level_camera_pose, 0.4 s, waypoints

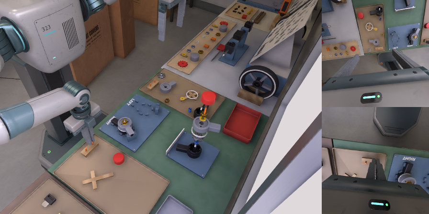R -249 801 541, 0 100 0, 57 0 82, 4. L 62 508 890, 0 100 0, -55 0 -83, 128. Base. Camera 1642, 3 74 67, 100 -4 0
R438700385500600500557500582004 L516627472500600500445500417128 B500500500

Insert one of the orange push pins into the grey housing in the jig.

R439686386500600500551500586000
